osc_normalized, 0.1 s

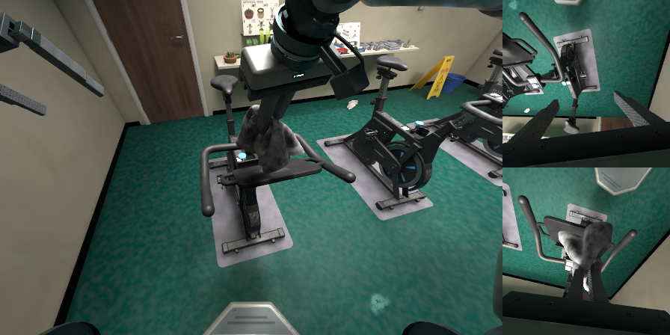R 462 -31 1291, 39 13 -91, -38 92 -3, 10. L 508 397 1325, 45 -12 -88, -18 96 -22, 128. Base. Head 0 47. Camera 135 2 1511, 68 0 -73, 0 -100 0

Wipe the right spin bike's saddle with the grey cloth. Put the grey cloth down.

[0.008, -0.013, 0.008, 0.007, -0.004, 0.004, 0.91, -0.001, -0.002, 0.001, 0.000, 0.000, 0.000, -1.00, 0.000, 0.000, 0.000, 0.000, 0.000]
